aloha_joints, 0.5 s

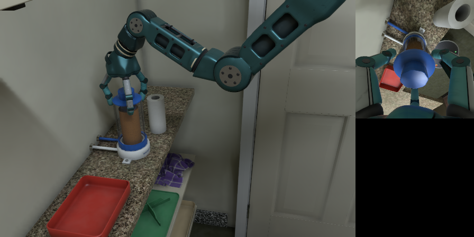R joints -3 34 84 7 -78 170, 614 40 173, 0 0 -100, -97 -23 0, 86, tips 0 -54 152, 43 25 152, -44 25 152. Torso joints 803. Base. Camera 60 717 608, 43 -75 -50, -88 -47 -5
[-0.049, 0.585, 1.472, 0.123, -1.369, 2.975, 0.58, 0.000, -0.054, 0.152, 0.043, 0.025, 0.152, -0.044, 0.025, 0.152, 0.803, 0.000, 0.000, 0.000]

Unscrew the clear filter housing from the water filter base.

[-0.049, 0.579, 1.470, 0.123, -1.356, 2.975, 0.56, 0.000, -0.047, 0.152, 0.040, 0.024, 0.152, -0.041, 0.023, 0.152, 0.803, 0.000, 0.000, 0.000]
